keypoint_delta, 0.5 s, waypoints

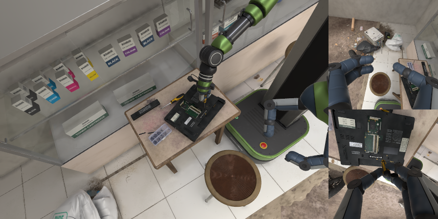R 59 796 479, 3 100 6, 48 -7 88, 0, tips 0 -7 144, 12 13 146, -12 5 146. L 149 373 96, -65 64 -40, -52 -1 85, 38, tips 0 28 129, 12 -27 130, -12 -27 130. Camera 1608, -16 87 46, 98 18 0

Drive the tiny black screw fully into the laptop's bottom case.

R498502501496500497505500491t500512494i500484493m500494498 L500500500502499496497499504t500500500i500500500m500500500
